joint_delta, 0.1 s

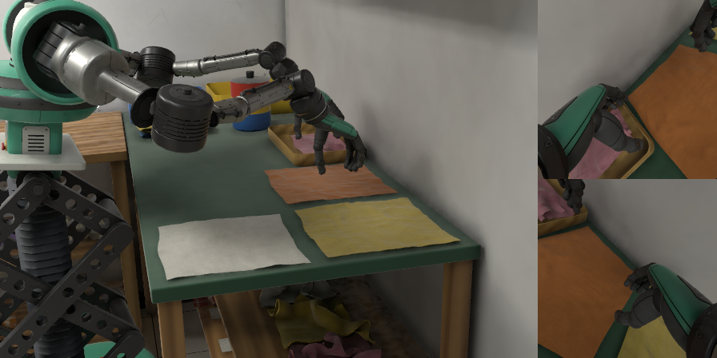R joints 62 58 -59 100 51 -60 39, 588 -260 69, 0 4 -100, 100 4 0, 50, tips 15 14 124, 21 79 126, 4 79 125, -12 80 122, -28 82 109. L joints 72 10 -60 67 43 -65 26, 646 -45 86, -1 -5 -100, -91 41 -1, 80, tips 15 -1 124, 21 -97 125, 4 -94 125, -12 -93 122, -28 -95 107. Torso joints 222. Base. Camera -88 -1597 533, 34 89 -31, 93 -37 -4

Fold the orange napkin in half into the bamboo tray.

R500500500498505504490501t500499500i500500500m500500500r500500500l500500500 L501495481516482495544497t500495500i500494500m500505500r500505500l500503501
